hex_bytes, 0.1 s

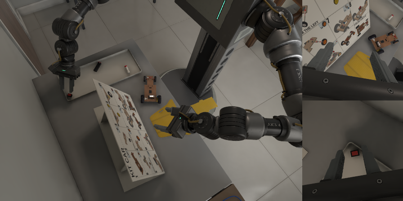R -345 959 510, -14 84 -52, -96 0 26, 35. L 94 797 307, -60 71 38, 54 0 84, 74. Base. Camera 1032, 5 90 43, 100 -6 0

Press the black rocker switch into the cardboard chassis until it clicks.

7FE80181C80F7FE7ECD12800800800800800800544800800800
